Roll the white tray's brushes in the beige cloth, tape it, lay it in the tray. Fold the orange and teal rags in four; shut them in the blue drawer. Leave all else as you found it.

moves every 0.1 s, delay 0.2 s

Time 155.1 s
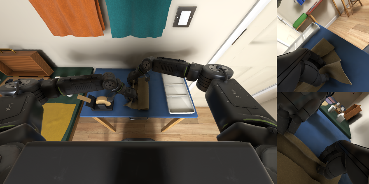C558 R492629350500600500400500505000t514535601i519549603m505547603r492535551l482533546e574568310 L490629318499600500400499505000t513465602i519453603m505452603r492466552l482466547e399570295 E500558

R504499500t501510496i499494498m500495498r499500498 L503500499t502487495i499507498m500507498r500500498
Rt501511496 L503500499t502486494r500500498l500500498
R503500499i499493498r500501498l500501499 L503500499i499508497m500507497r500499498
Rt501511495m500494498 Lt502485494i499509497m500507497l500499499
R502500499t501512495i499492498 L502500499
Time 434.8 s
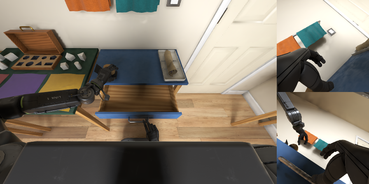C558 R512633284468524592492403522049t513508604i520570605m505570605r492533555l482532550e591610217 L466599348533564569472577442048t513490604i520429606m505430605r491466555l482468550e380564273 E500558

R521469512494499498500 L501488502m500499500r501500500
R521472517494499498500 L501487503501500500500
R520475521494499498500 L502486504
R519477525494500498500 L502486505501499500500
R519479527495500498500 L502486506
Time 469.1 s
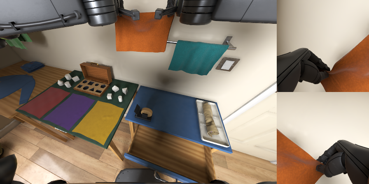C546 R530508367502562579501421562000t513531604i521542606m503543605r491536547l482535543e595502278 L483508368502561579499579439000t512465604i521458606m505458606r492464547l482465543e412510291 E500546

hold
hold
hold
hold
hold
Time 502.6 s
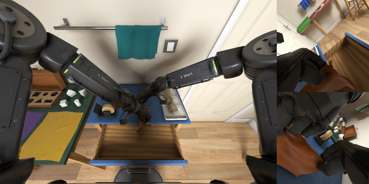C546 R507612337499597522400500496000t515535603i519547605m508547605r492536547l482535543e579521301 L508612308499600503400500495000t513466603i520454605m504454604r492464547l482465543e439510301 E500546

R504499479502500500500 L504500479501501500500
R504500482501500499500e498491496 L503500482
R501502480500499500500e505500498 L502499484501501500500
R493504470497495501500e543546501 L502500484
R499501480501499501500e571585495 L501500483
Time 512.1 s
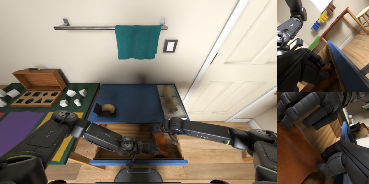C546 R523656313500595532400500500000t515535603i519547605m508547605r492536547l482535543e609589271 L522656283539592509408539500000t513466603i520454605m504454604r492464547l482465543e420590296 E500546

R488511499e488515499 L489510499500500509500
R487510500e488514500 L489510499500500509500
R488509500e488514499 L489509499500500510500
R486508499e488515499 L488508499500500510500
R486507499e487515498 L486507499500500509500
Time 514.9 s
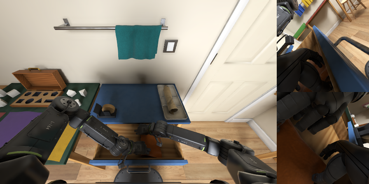C546 R506664313500595533400500500044t513511605i520567606m505568605r492534556l482533550e594606269 L506663283513599509401513500044t513489604i520432606m505432605r492467555l482467550e422579303 E500546

R499499499
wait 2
R499495499 L499495499
R498490499 L498490499
R498483499 L497483499
R497478498 L497478500
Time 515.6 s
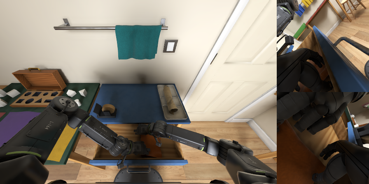C546 R506662313500595533400500500044t513511604i520567606m505568605r492534556l482533550e594606269 L506662283513599509401513500044t513489604i520432606m505432605r492467555l482467550e421578303 E500546

R497473499e503493507 L497473500
R498470499e504491509 L498471499
R499469499e504490509 L498470499500500499500
R499469498e504491508 L499469499
R499469499 L499469499500500498500
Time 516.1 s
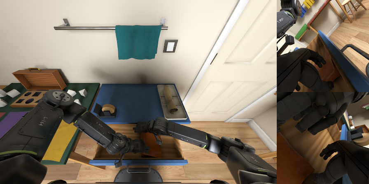C546 R505651313500595533400500500044t513511604i520567606m505568605r492534556l482533550e596603271 L505651283514599509401514500044t513489604i520432606m505432605r492467555l482467550e419569305 E500546

R499470498 L499470499
R499473499 L499473499500500498500
R499476499 L500477500
R499482499 L500483499
R500488499 L500488499500501499500
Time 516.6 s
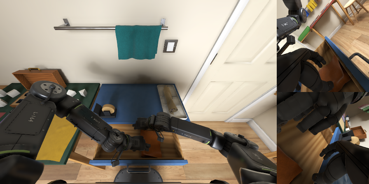C546 R504638313500595533400500500044t513511604i520568606m505568605r492534556l482533550e597600274 L504638283516598509401516500044t513489604i520432606m505432605r492467555l482467550e417559306 E500546

R500494499
R500497499 L500497499
hold
hold
hold
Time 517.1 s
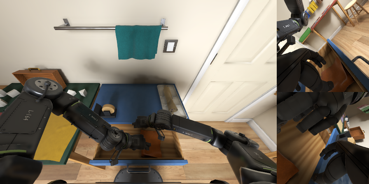C546 R504636312500595533400500500044t513511604i520568606m505568605r492534556l482533550e597600275 L504636283517598509401517501044t513489604i520432606m505432605r492467555l482467550e416557306 E500546

R499499499
R497497499500498502500e500497504
R492492500499496505500e500494508
R485484500499494509500e500490512
R478476501498491513500e498487516
R473467501498489517500e498483519
R469456503497488521500e497478523
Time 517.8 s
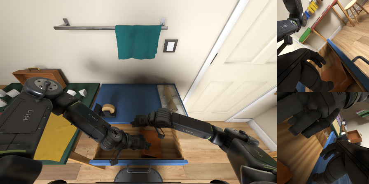C546 R500631313490595531401491494044t513511604i520568606m505568605r492534556l482533550e597597279 L504636283517598509401517501044t513489604i520432606m505432605r492467555l482467550e416557306 E500546

R466445505497489525500e497474525
R465433509497491529500e497468527
R467422515498494532500e497463528
R470411522498499534500e497457528
R475403531498505535500e497453526
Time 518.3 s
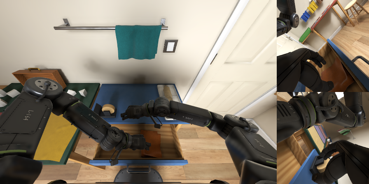C546 R484607316452585523413456480044t513511604i520568606m505568605r492534556l482533550e596585289 L504636283517598509401517501044t513489604i520432606m505432605r492467555l482467550e416557306 E500546

R481397541498511535500e495449524
R489394550498518534500e496446520
R499394559497525531500e495445516
R509398565497531528500e494444512
R520406569495537523500e495442507 Le501500500
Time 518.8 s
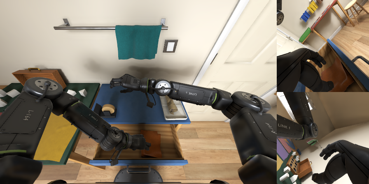C546 R476563334422553533442418494044t513511604i520568606m505568605r492534556l482533550e594562299 L504636283517598509401517501044t513489604i520432606m505432605r492467555l482467550e416557306 E500546

R531417569494541517500e496442502
R541428565492543512500e496441497
R548439556490544507500e496443493
R553450546488543503500
R555460533487541500500
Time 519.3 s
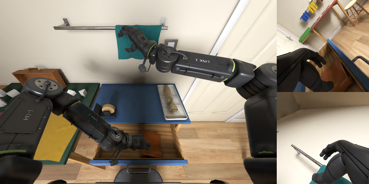C546 R490527364441540570471408528044t512511604i520568606m505568605r492534556l482533550e592537300 L504636283517598509401517501044t513489604i520432606m505432605r492467555l482467550e416557306 E500546

R554469522486537498500
R550476511486533496500e496461485
R545482503485528495500e496465485
R538486497486523495500e496470486
R530490494488518496500e497478488
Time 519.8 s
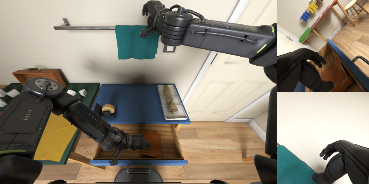C546 R513515375483557581492418556044t512511604i520568606m505568605r492534556l482533550e591518294 L504636283517598509401517501044t513489604i520432606m505432605r492467555l482467550e416557306 E500546

R521494493491513497500e497484492
R513496495495508498500e498490495
R507498497
hold
hold
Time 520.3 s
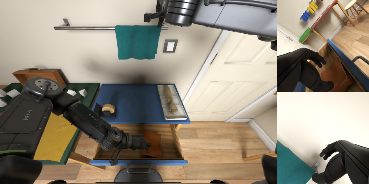C546 R523513373499567575500425567044t512511604i520568606m505568605r492534556l482533550e591512290 L504636283517598509401517501044t513489604i520432606m505432605r492467555l482467550e416557306 E500546

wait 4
R500499498
hold
hold
Rt500497500i500503500m500503500 L498496505499497501500t500503500i500497500m500497500
R500499499 L495492512497494502500e497484500
R500499500 L491487522496491502500e495474499
R500500500499501500500 L489483529495489503500e492467497
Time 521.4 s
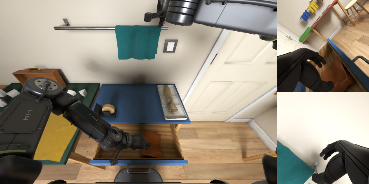C546 R523513373500567575500425567048t512509604i520570606m505570605r492534556l482533550e591512290 L503634286515599507401516496048t513491604i520430606m505430605r492467555l482467550e416555306 E500546

R500500500 L487479534495486503500e491463495
R500501500 L485476536495485503500
R500500501 L484474537497484502500
L484473536498483501500
R499500501 L484472536500483500500
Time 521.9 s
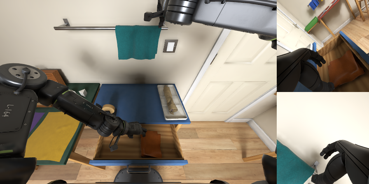C546 R524513374500567574500426567049t512508604i520570606m505570605r492534556l482533550e591512290 L497625301511599503404511475049t513491604i520429606m505429605r492467555l482467550e412540303 E500546

R499500501 L484471535501483499500
R499501501 L484471533503484497500
L484472530504484494500
R500500500 L484473527505484492500
R500500501 L484474525506485491500e468512477
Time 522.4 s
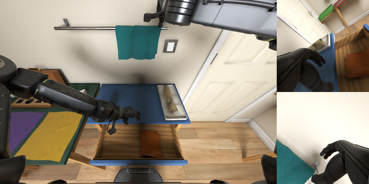C546 R523514374500567574500426567049t512508604i520570606m505570605r492534556l482533550e590512291 L491614314513599507412515454049t513491604i520429606m505429605r492467555l482467550e404531296 E500546

L485475524507486491500
R500500501 L486476523508486491500
R501500501 L487475523508486491500
L488474522508486491500
R501501501 L489472522508486491500
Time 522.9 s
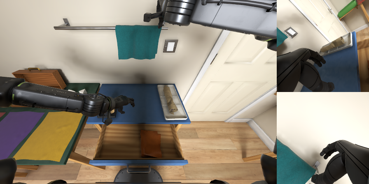C546 R523514375500567574500426567049t512508604i520570606m505570605r492534556l482533550e590512291 L485603326523595521427531439049t513491604i520429606m505429605r492467555l482467550e392536287 E500546

L490471522508486491500
R500501501 L490469524509486492500
R500501501 L490466525509485493500e496500495
R500501501 L491464525509485493500e500495498
R501501501 L493462525509485494500
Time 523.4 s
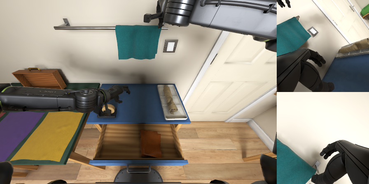C546 R523514377500567574500426567049t512508604i520570606m505570605r492534556l482533550e590513292 L480588338528588539448548429049t513491604i520429606m505429605r492467555l482467550e387539282 E500546

R501500501 L494461525509485495500
R501500502 L494460524509485496500
L494459524509486496500
R501501501 L494459523509486496500
R501501501 L495459522510486496500e512486509
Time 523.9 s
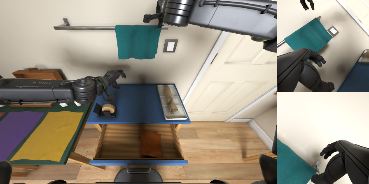C546 R523514378500567574500426567049t512508604i520570606m505570605r492534556l482533550e589513292 L477571350524580556468561427049t513491604i520429606m505429605r492467555l482467550e389535283 E500546

R501501502 L496459522510486497500
R501501502 L498457521510487498500
R501501502 L499457521509488498500
R500501502 L499457519510488498500
R500501502 L500457518510488498500e516484510
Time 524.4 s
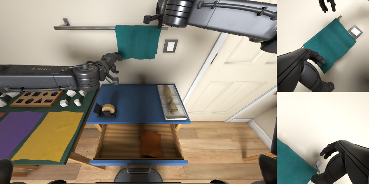C546 R523515379500567574500426567049t512508604i520570606m505570605r492534556l482533550e589513292 L475555359516571569484570431049t513491604i520429606m505429605r492467555l482467550e393529286 E500546

R500501503 L501455516511489499500e519482510
R501501503 L503454515511489499500e520482510
R501502504 L504454514511490499500e520483509
R501502504 L504455515511490499500e521484509
R500503505 L503460521508493500500
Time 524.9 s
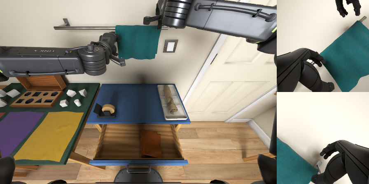C546 R524516381500567574500426567049t512508604i520570606m505570605r492534556l482533550e588514293 L475535367505559580496580441049t513491604i520429606m505429605r492467555l482467550e401522290 E500546

R500503506 L502465527505495500500
R500503506 L501474531
R500503506 L500482529
R500502504 L500491523501500500500e511499507
R500501502 L500495516
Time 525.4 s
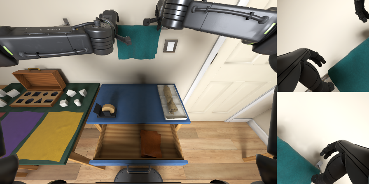C546 R524518384500567574500426567049t512508604i520570606m505570605r492534556l482533550e587515294 L476521379499554584501584446049t513491604i520429606m505429605r492467555l482467550e409518294 E500546

L500498508
R500499499
hold
hold
hold
hold
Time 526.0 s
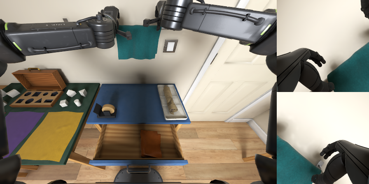C546 R524518385500567574500426567049t512508604i520570606m505570605r492534556l482533550e587516295 L476520384500553585501585447049t513491604i520429606m505429605r492467555l482467550e410518295 E500546

L501499498
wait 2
R500501500 L501500501
R501503502 L501502503
R501505505 L501504506
R501507507 L501506508
R501508509 L501506510
R501509509 L501507511
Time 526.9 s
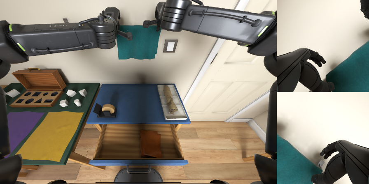C546 R524520387500567574500426567049t512508604i520570606m505570605r492534556l482533550e587517296 L477522386500553585500585447049t513491604i520429606m505429605r492467555l482467550e411519296 E500546

R501509509e496504504 L501507511
R501509509 L501507511
R501508508 L501506509
R501507507 L501505508
R501505505 L501503505
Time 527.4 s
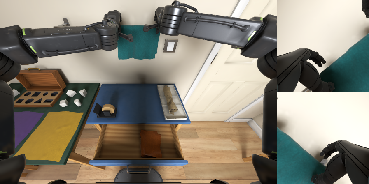C546 R524524391500567574500426567049t512508604i520570606m505570605r492534556l482533550e585518297 L477525391500553585501585447049t513491604i520429606m505429605r492467555l482467550e414521298 E500546

R501503503 L500502503
L500501501
hold
hold
hold
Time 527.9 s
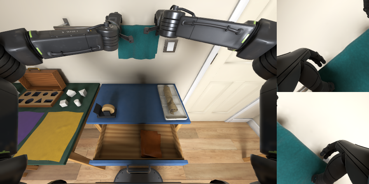C546 R525526393500567574500426567049t512508604i520570606m505570605r492534556l482533550e585520298 L477526393500553585501585447049t513491604i520429606m505429605r492467555l482467550e415522299 E500546

hold
hold
Rt500504500i500497500m500497500 Lt500496501i500503500m500503501
Rt500505500i500496500m500495500 Lt500494501i500505500m500505501
Rt500506500i500496500m500495500 Lt500494500m500505500
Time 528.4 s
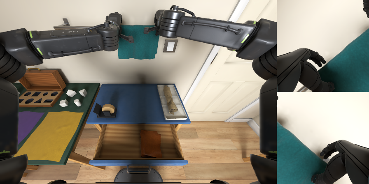C546 R525526393500567574500426567049t512509604i520570606m505570605r492534556l482533550e585520298 L477526393500553585501585447049t513491604i520430606m505430605r492467555l482467550e415522299 E500546

Rt500505500i500495500m500495500 Lt500496500i500505500m500506500
Rt500504500i500495500m500495500 Lt500496500i500505500m500506500
Rt500504500i500494500m500495500 Lt500496500i500506500m500506500
Rt500504500i500494500m500495500 Lt500496500i500506500m500506500
Rt500504500i500494500m500495500 Lt500496500i500506500m500506500
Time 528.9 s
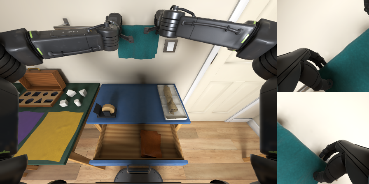C546 R525526393500567574500426567033t513516605i520562606m505562605r492534556l482533550e585520298 L477526393500553585501585447033t513484605i520438606m505439606r492467555l482467550e415522299 E500546

Rt500504500i500494500m500495500 Lt500496500i500506500m500506500
Rt500504500i500494500m500495500 Lt500495500i500506500m500506500
Rt500504500i500494500m500495500 Lt500495500i500506500m500506500
Rt500505500i500494500m500495500 Lt499495500i500507500m500507500
Rt500505500i500493500m500494500 Lt499495500i499507500m500508499
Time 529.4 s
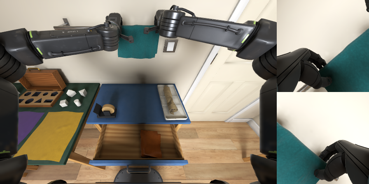C546 R525526393500567574500426567020t513521605i520553606m505554606r492534556l482533550e585520298 L477526393500553585501585447019t513478605i520446606m505446606r492467555l482467550e415522299 E500546

Rt500505500i500492499m500494499 Lt500494499i499509499m500509498
Rt500506500i499490499m500493499 Lt500493500i499505499m500505498
Rt500507499i499495498m500497498 Lt500495499i499507498m499506497
Rt500506499i498492498m500496498 Lt501490497i498510497m499509496l500500499
Rt501511497i498489497m500492497r500500499l500500499 Lt501485495i498513496m499512495r500500498l500500498
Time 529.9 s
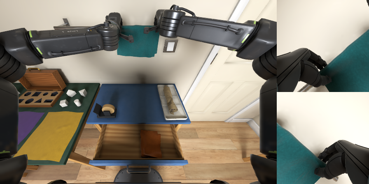C546 R525525393500567574500426567015t513524606i521551608m505552607r492534556l482533550e585520298 L477526393500553585501585447016t512476606i521447607m506447608r492467555l482467550e415522299 E500546

Rt501515495i497487496m499490496r500500497l501500498 Lt501483495i498514496m499513495
Rt501517495i497486496m499489496 Lr500500497l501500498
Rl501500498 Ll501500498
Rr500500498l500500498 Lr500500498
Rr500500498 Lr500500498l500500498
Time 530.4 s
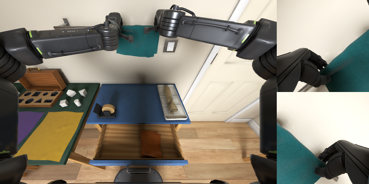C546 R525525393500567574500426567014t512524605i521551607m505552607r492534553l483533548e585520298 L477525393500553585501585447014t513475605i522448607m505448608r492467552l483467547e415522299 E500546

Rr500500498l500500498 Lr500500498l500500498
Rr500500498 Lr500500498
Rr500500498l501501498 Lr500499498l500500498
Rr500500498
Rr500501498l500501498 Ll500499499
Lr499499499l500499499
